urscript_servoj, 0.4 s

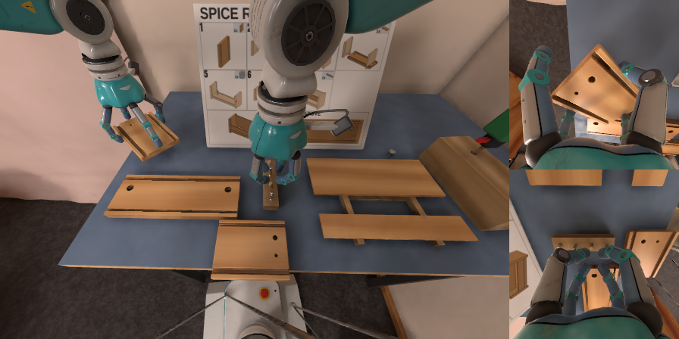R joints 77 26 -97 104 73 -67 -32, 338 -56 77, -1 0 -100, -63 78 1, 21, tips 0 -17 123, 17 0 123, 0 17 123, -17 0 123. L joints 62 39 -75 71 -105 76 -1, 515 244 60, -3 6 -100, 69 -72 -6, 89, tips 0 52 123, 76 0 121, 0 -50 123, -78 0 120. Torso joints 543. Base. Head -5 52. Camera 151 -7 330, 61 -5 -79, -9 -100 0
servoj([1.3433, 0.4616, -1.6943, 1.8209, 1.2805, -1.1765, -0.5608]) # right
rq_move(213) # right
set_thumb([0.000, -0.017, 0.123]) # right
set_index([0.017, 0.000, 0.123]) # right
set_middle([0.000, 0.017, 0.123]) # right
set_ring([-0.017, 0.000, 0.123]) # right
servoj([1.0817, 0.6750, -1.3119, 1.2425, -1.8395, 1.3270, -0.0100]) # left
rq_move(75) # left
set_thumb([0.000, 0.052, 0.123]) # left
set_index([0.076, 0.000, 0.121]) # left
set_middle([0.000, -0.050, 0.123]) # left
set_ring([-0.078, 0.000, 0.120]) # left
set_torso([0.543])
set_base([0.000, 0.000, 0.0000])
set_head([-0.0889, 0.9069])

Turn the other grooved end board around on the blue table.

servoj([1.0909, 0.7912, -1.3791, 1.4579, -1.8645, 1.3340, -0.3978]) # left
rq_move(104) # left
set_thumb([0.000, 0.019, 0.116]) # left
set_index([0.075, 0.000, 0.122]) # left
set_middle([0.000, -0.005, 0.109]) # left
set_ring([-0.076, 0.000, 0.122]) # left
set_head([-0.0909, 0.9082])
